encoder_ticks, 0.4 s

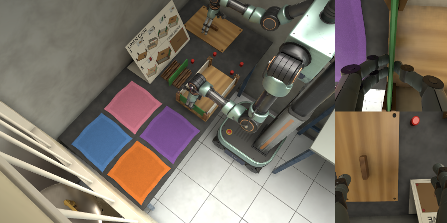R joints 34 -13 62 -11 -96 -84, 585 -123 963, 0 0 -100, 0 100 0, 126, tips 0 -75 146, 12 74 147, -12 74 147. L joints -8 19 101 14 -93 92, 378 346 887, 0 7 -100, -2 -100 -7, 2, tips 0 10 145, 12 -9 146, -12 -9 146. Torso joints 889. Base. Camera 62 920 2368, 25 -28 -93, -79 -62 -2
2433,1897,2748,1922,956,1096,126,0,-75,146,12,74,147,-12,74,147,1962,2259,3202,2211,985,3096,2,0,10,145,12,-9,146,-12,-9,146,889,0,0,2048

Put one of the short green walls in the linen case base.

2433,1897,2748,1922,956,1096,126,0,-75,146,12,74,147,-12,74,147,1962,2258,3202,2211,986,3096,4,0,12,145,12,-11,146,-12,-11,146,889,0,0,2048
